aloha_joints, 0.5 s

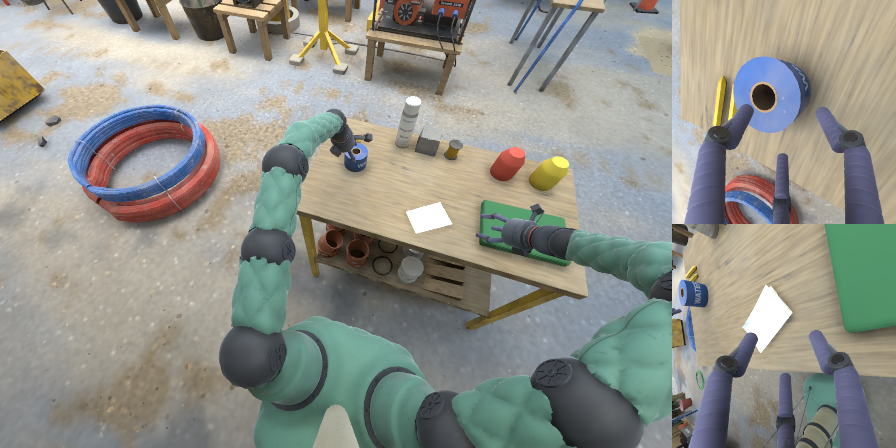R joints 27 29 15 93 51 30 92, 613 -298 1003, 49 47 -73, 34 -88 -34, 61. L joints 7 70 -7 52 -13 39 129, 816 234 969, 41 -12 -90, -69 -69 -22, 72. Torso joints 311. Camera 40 21 1766, 48 17 -86, 33 -94 0
[0.130, 1.215, -0.114, 0.916, -0.219, 0.682, 2.249, 0.70, 0.465, 0.515, 0.258, 1.618, 0.890, 0.531, 1.603, 0.60, 0.311]

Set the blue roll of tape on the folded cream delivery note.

[0.153, 1.403, -0.125, 0.722, -0.192, 0.687, 2.205, 0.70, 0.465, 0.514, 0.259, 1.618, 0.890, 0.531, 1.603, 0.60, 0.311]
